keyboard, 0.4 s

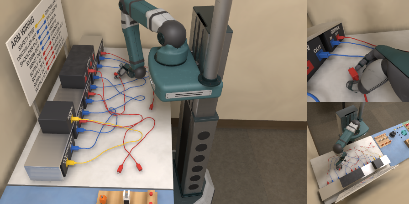R -206 1001 1383, -74 66 15, 20 0 98, 21, tips 16 22 124, 15 72 126, 6 44 74. Base. Camera 1814, 1 66 75, 100 -1 0

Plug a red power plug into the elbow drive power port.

> a12 s9 q2
